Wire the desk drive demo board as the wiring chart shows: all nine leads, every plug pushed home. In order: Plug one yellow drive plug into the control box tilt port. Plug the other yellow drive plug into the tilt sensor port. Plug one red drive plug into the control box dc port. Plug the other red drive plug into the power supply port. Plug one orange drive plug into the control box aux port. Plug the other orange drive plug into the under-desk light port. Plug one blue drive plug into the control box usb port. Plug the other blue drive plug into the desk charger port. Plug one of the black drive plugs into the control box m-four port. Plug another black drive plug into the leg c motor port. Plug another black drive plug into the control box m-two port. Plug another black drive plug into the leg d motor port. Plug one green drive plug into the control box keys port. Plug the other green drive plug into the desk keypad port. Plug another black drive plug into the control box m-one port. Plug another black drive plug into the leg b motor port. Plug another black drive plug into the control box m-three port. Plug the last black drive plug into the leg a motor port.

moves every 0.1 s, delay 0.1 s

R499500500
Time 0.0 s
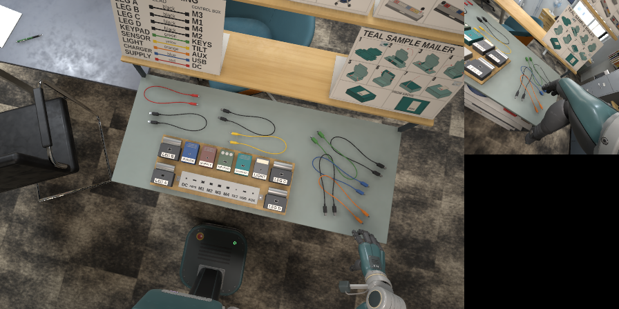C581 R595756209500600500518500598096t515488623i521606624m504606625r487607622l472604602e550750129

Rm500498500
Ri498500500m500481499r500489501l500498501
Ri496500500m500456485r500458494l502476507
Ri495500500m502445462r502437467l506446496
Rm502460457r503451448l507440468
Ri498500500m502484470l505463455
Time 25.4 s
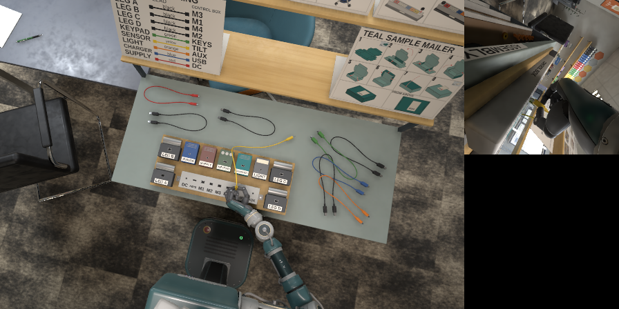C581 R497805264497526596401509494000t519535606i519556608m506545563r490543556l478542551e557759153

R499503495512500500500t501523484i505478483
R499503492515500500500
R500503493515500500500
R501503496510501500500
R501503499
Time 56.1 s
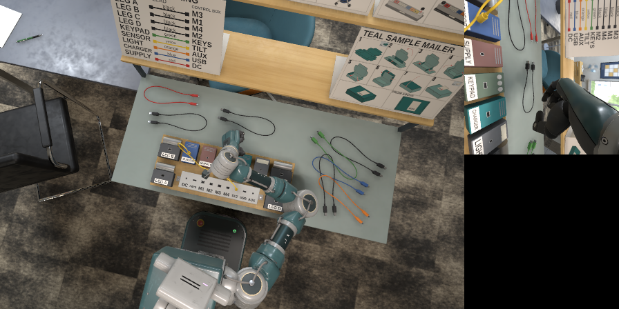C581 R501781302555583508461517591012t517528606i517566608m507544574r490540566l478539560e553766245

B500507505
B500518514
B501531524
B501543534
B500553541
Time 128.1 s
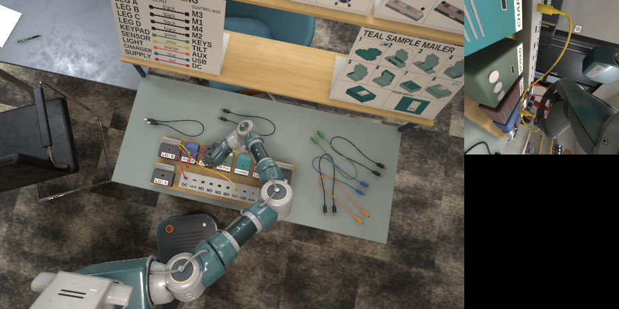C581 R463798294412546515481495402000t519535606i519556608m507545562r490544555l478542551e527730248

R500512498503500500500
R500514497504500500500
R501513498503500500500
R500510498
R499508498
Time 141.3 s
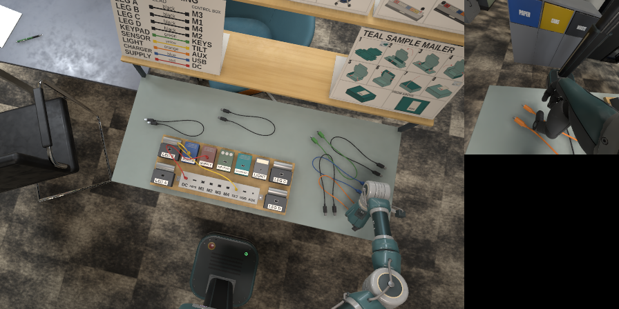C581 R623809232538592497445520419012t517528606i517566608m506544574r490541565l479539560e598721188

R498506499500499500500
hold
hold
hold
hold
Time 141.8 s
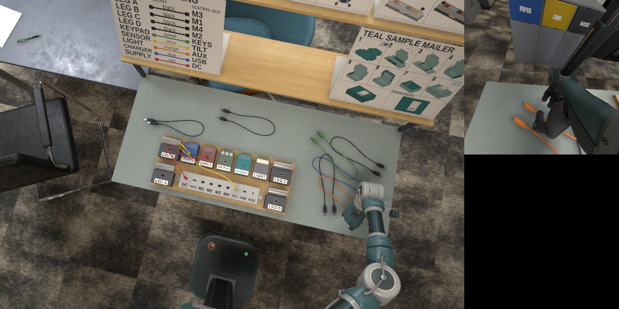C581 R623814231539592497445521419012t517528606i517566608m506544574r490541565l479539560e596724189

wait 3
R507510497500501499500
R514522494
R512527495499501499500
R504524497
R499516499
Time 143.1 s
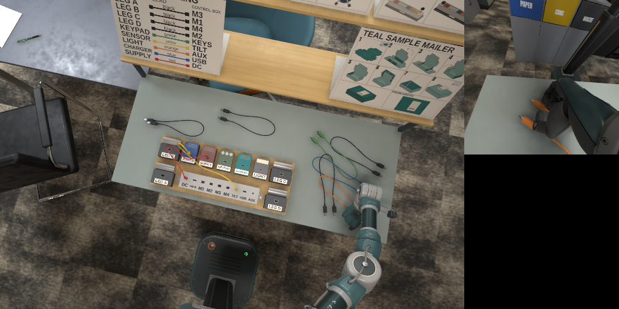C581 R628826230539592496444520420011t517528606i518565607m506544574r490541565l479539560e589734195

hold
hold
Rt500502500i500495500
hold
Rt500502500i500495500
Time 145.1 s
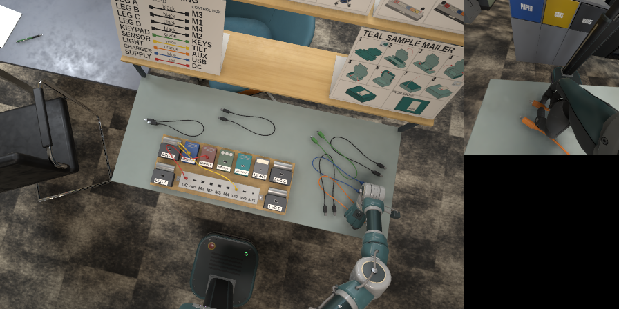C581 R628821230540592496444521419000t517536606i518557608m506544565r490541557l479541552e593729192

R495490497501502500500
R488476494501507500500
R479467491500513500500
R468467488500518500500t502512493i502488492r500501499
R459472488500521500500t503514492i503486490
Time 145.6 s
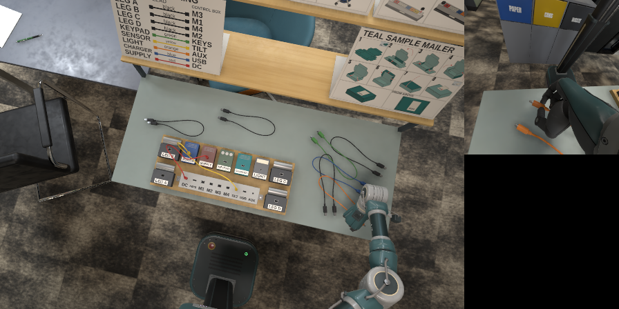C581 R624813228539592493437521425000t517536606i519557608m507545562r490542556l478541551e598724187

R453478488500524500500t502517490i501483488
R450483490499527501500t503519488i499482486
R449485494499529501500t504521486i503480485
R449487499500530501500t504523484i504478483e504495491
R449488504500530501500
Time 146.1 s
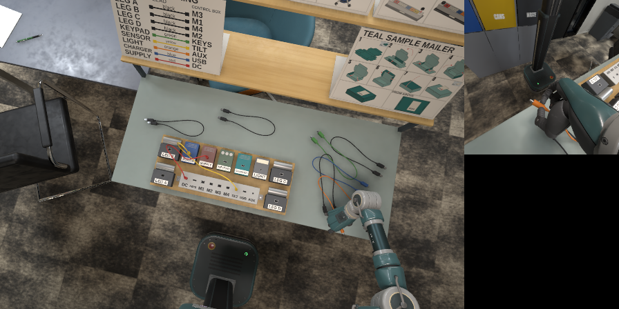C581 R598801223532592475409521464000t517536606i519556608m507545562r490543556l478541551e603718176

R450487510500529501500
R452485515500528501500t504522485
R455482521500527501500
R458479525500525501500
R462477528501521500500
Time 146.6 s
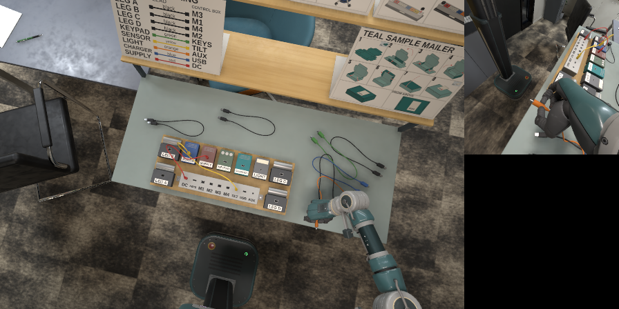C581 R573793230515592463403521512000t518537605i519557608m507545562r490543556l478541551e604716174

R467476528501517500500t503520487i505479483l500501500
R475481521500512500500t503518489i504481485
R487490510t502514493i503485489m500501499r500501499l500501499
Rt502509496i503488492
R499500498501500501500i502489492
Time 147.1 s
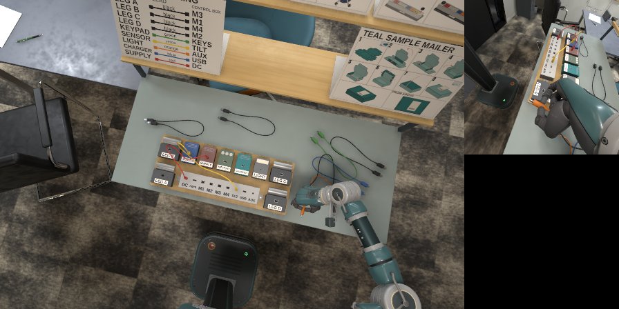C581 R561785240507592460408521533000t518537606i519557608m507545562r490543555l478543550e602714180

hold
R499500499
hold
hold
R490491509500503499500
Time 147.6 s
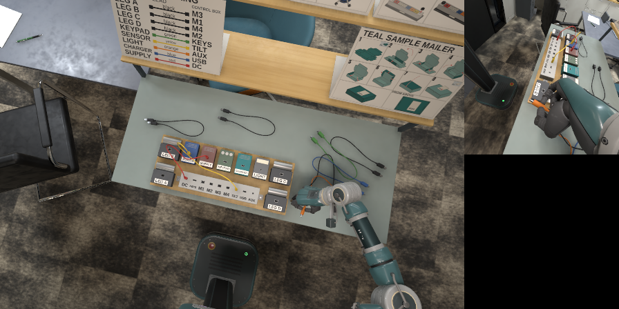C581 R561785240506592461408520533000t518536606i519556608m506546562r490544555l478543550e603715179

R480482519500506499500e494493517
R474474527500509500500
R473471528500511500500
R476466528500514500500
R479462527501515500500
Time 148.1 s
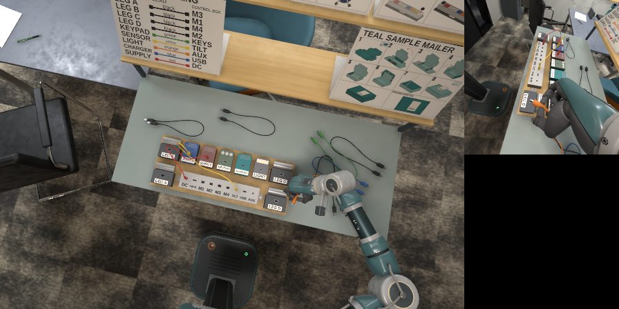C581 R550774252501592460413521545000t518536606i519556608m506546562r490544555l478543550e600711187

R483460525501516500500
R486458523500515500500
R488456522500515500500
R490455521500514500500
R491457520500511500500
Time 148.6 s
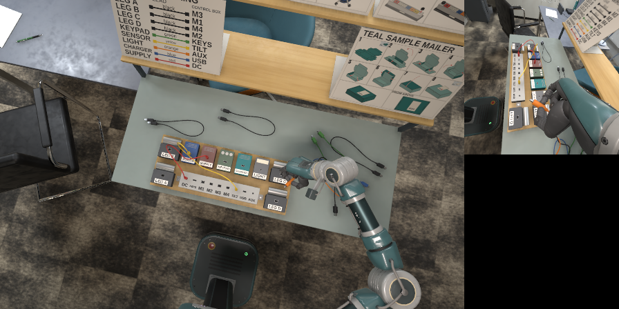C581 R543753265490592462429521568000t518536606i519556608m506546562r490544555l478543550e597704193

R491462517500508500500
R493476511
R497491503501502500500
R499499499
R500500498500500500500
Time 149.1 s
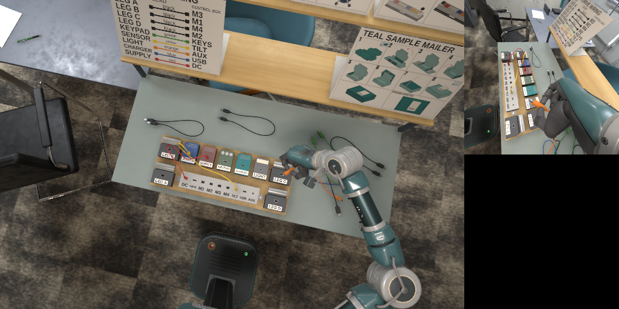C581 R540740272486592463437520575000t518536606i519556608m506546562r490544555l478543550e594697197

hold
hold
hold
hold
hold
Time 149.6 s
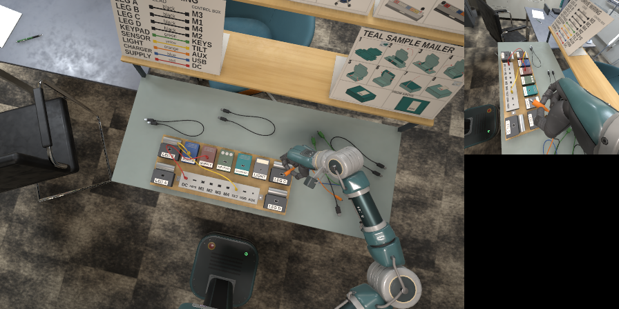C581 R541740272486592463436520574000t518536606i519556608m506546562r490544555l478543550e594698197

hold
R498500499
hold
hold
hold
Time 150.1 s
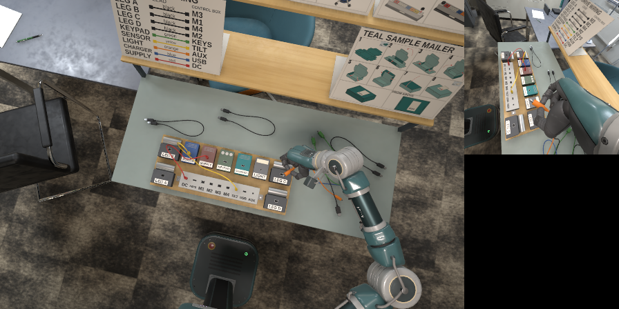C581 R541740272486592463436520574000t518536606i519556608m506546562r490544555l478543550e594698197

hold
hold
Rt500510496i502489492m500499501r500500501l501499501
hold
hold
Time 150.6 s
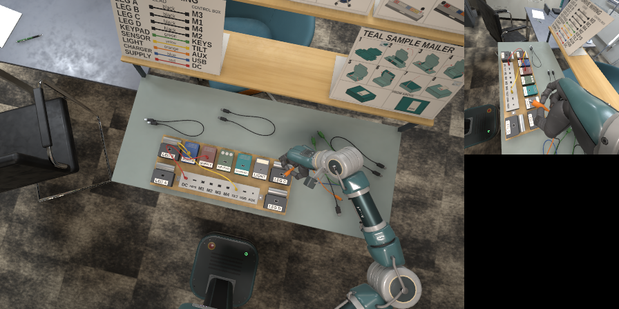C581 R541740272486592463436520574000t518535607i523556608m507545562r490543555l478542550e594698197

hold
Rt503511494
hold
hold
hold
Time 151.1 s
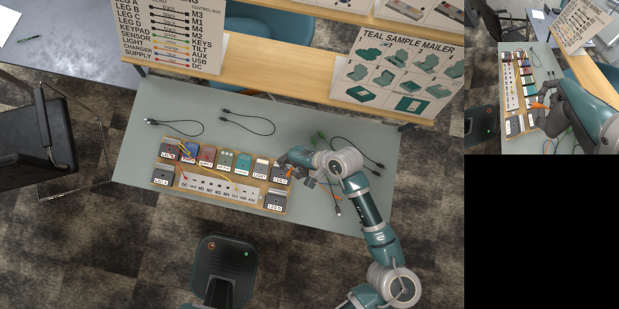C581 R541740272486592463436520574000t517535607i525555607m507545562r490543556l478542551e594698197

hold
hold
R499480499t504511494i496489492
R499459500501500499500
R500445505504499497500t505512493i498488491
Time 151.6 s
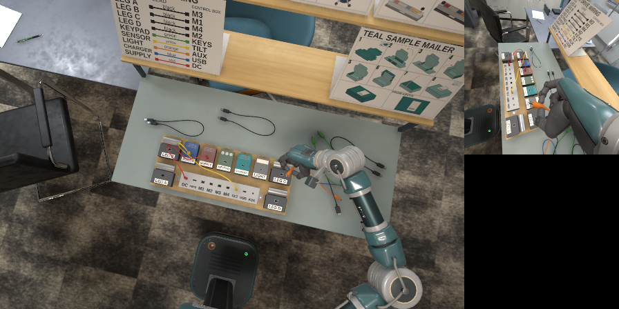C581 R541735272486592463436520574000t517536607i522556608m507545563r490543556l478542551e594697197

R502443509507497494500i501488492e489470507
R505442515511495492500t503511494i502490493
R507443518513494490500t502514493i503488492
R508445520515494489500t501513493
R508446521516494489500t501511495i500489493
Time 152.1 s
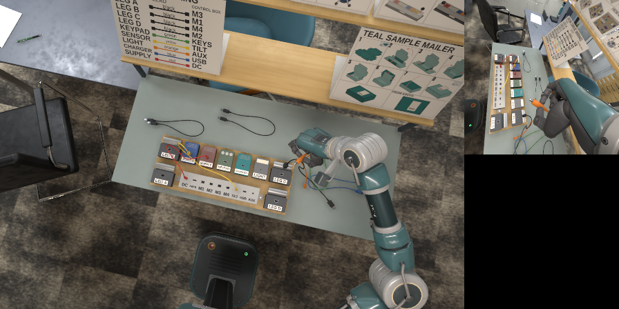C581 R544707279500598479433516573000t520535606i519556608m507545563r490543556l478542551e588682200

R507446519517494489500i502490494
R506444516517493489500i501489493
R504443511517493489500i499489492
R502442507517494490500t502511494i502490493
R500442502515495491500t502514493i503488492
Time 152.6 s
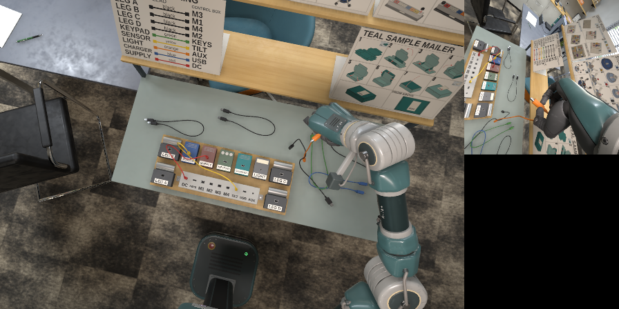C581 R549681289518598506428509569001t519535607i519556608m507545563r490543556l478542551e579669203

R499444499513496492500t502516491i503485490
R497452498510496494500t502518489i503483488
R497462498507497496500t501515492i503487491m500501499r500500499l500500499
R498478499504499498500t501511494i502490493
hold
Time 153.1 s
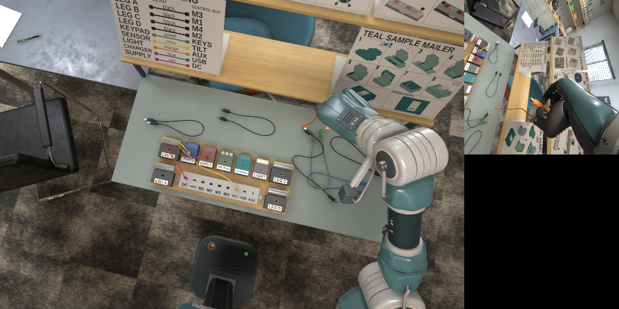C581 R550653291528592529424504564001t520535607i519556608m507545562r490543555l478542550e571657202

Rm500500501
hold
hold
hold
hold
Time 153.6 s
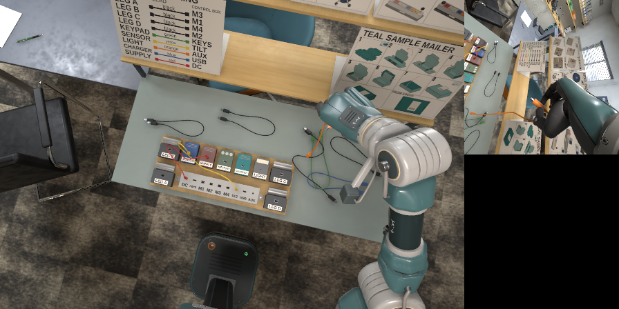C581 R550652291529591529424503565001t520535607i519556608m506546563r490543555l478542550e570656202

hold
hold
hold
hold
hold
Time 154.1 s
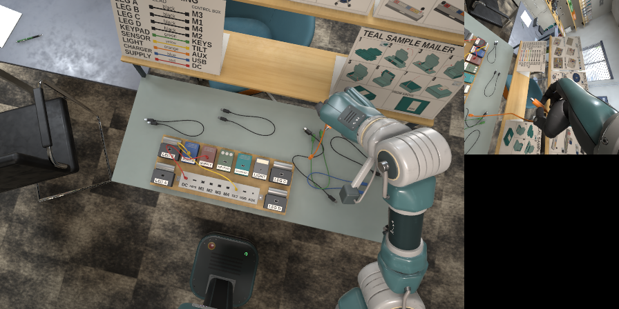C581 R550652291529591529424503565001t520535607i519556608m506546563r490543555l478542550e570656202

hold
hold
hold
hold
Rt500511494r500500501l500500501
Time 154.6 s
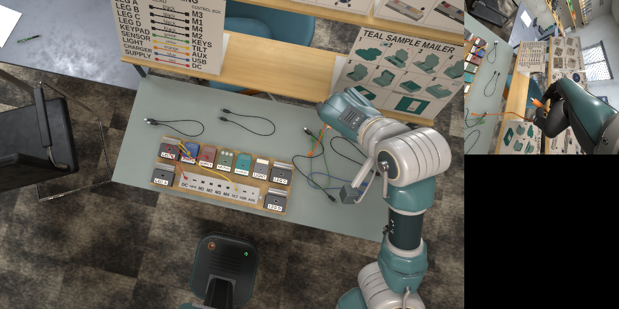C581 R550652291529591529424503565001t520535607i519556608m506546563r490543555l478542550e570656202

hold
hold
hold
hold
hold
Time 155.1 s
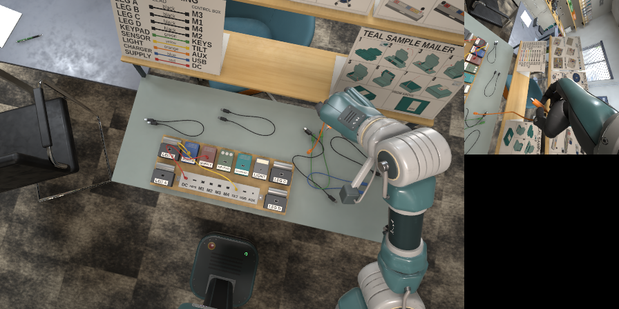C581 R550652291529591529424503565001t520535607i519556608m506546563r490543556l478542551e570656202

hold
hold
hold
hold
hold
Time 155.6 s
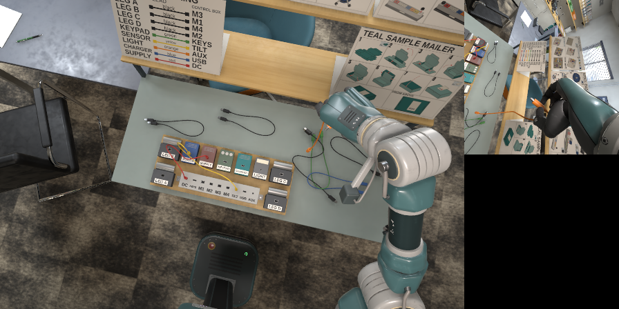C581 R550652291529591529424503565001t520535607i519556608m506546563r490543556l478542551e570656202

hold
hold
hold
hold
Rt499511494
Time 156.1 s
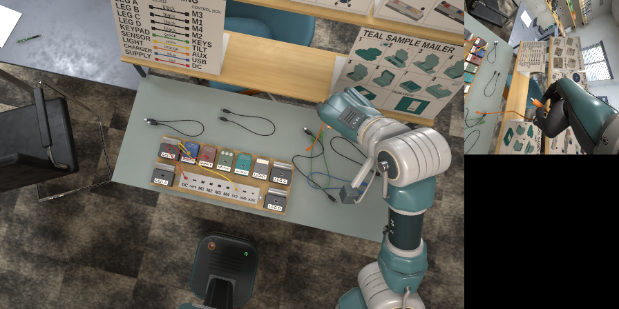C581 R550652291529591529424503565001t520535607i519556608m506546563r490543556l478542551e570656202

hold
hold
hold
hold
hold
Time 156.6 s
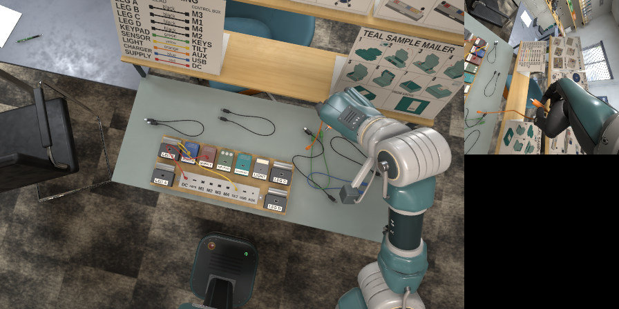C581 R550652291529591529424503565001t519535607i519556608m506546563r490543556l478542551e570656202

hold
hold
hold
hold
hold
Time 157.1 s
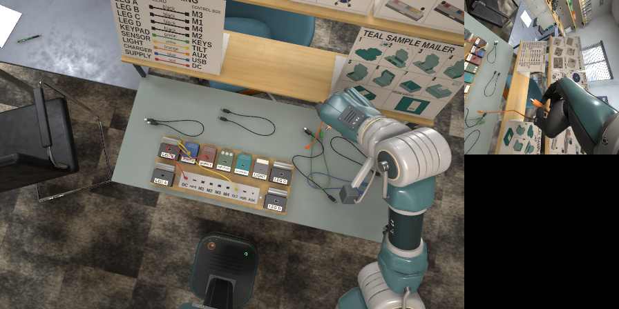C581 R550652291529591529424503565001t519535607i519556608m506546563r490543556l478542551e570656202

hold
hold
hold
hold
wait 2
R498504518
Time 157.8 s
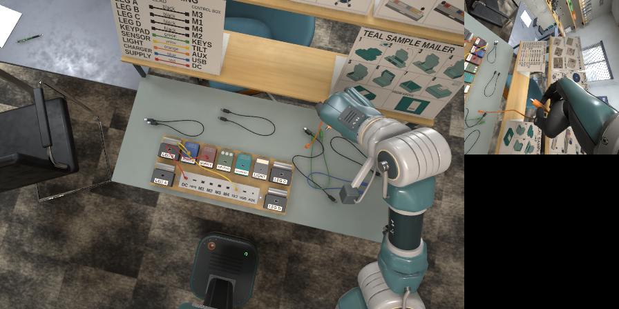C581 R550652291529591529424503565001t519535607i519556608m506546563r490543556l478542551e570656202

R497511537
R496520547500501500500t499512493i503488492
R496526545t499515491i503485490
R498535536501501501500t500518489i504483488
R499545527501502501500t501520487i505481486
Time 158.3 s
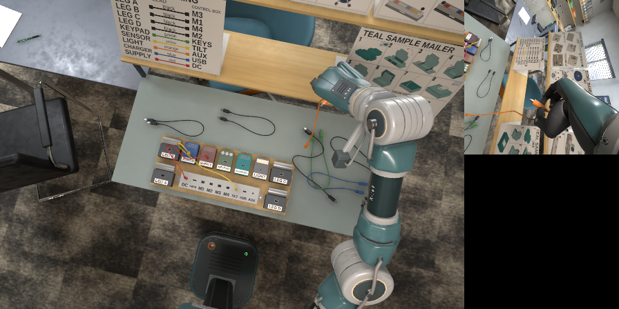C581 R549660308528592528424503565001t518535607i519556608m506546563r490543556l478542551e556658214

R502554518501502501500t502522485i505479484
R501558513501501501500t502523484i505478483
R500559509501501501500t502522485i505479484
R498559507501501501500t502523484i505478483
R498559505500501501500t501519488i504482487m500500499r499500499l501500499
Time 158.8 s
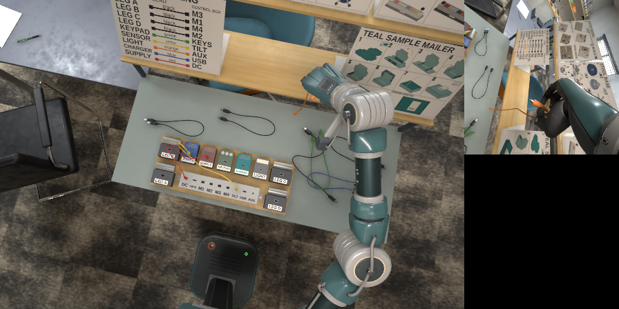C581 R550684318527592528426501567000t518536607i519556608m506546563r490543556l478542551e565673217

R498559504500501501500t500515491i503485490m500500498r499501498l500501499
R500558503t499510494i502489493
R500556502m500499500
R495551494501499499500m500500501r500500501e515521492
R487547481503497498500
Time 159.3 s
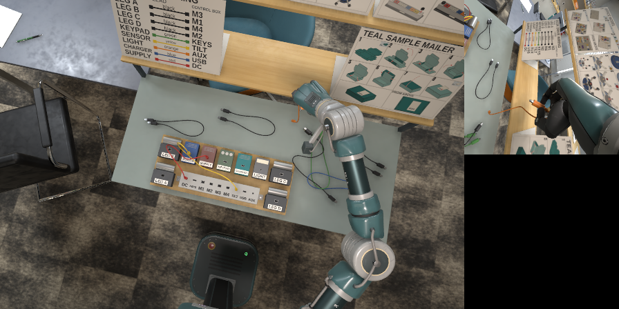C581 R551718322527592528427501568001t517535606i518557608m507545561r489544554l477543550e575688216

R481543466505495496500
R477540457508493494500
R474536453510490493500i503488492l501499501
R472534451511489492500t501512493i503487491
R471533450512488492500t501511494i503488492
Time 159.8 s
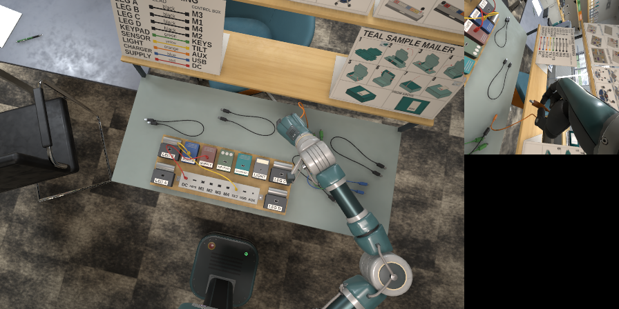C581 R543739308531587539422500562001t517535606i518557608m506546562r490544555l477543550e589695203

R471534449513487492500t501512493i503487491
R472533449514486492500t501514492i503486490
R473532450515487492500t501511494i503488492e513572467
R477527457514489494500t501512494i503487491e507575466
R483525464512491495500t501515492i503485489
